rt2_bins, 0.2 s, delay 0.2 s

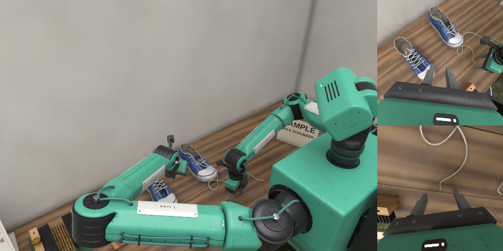R 424 -13 34, -7 -3 -100, 33 -94 0, 67. L 551 200 209, 34 -42 -84, -78 -63 0, 29. Base. Camera -200 650 1073, 67 -46 -59, -58 -81 -3

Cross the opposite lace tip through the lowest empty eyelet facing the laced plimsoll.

0 128 127 127 128 128 128 100 128 127 128 128 128 128 188 128 128 128
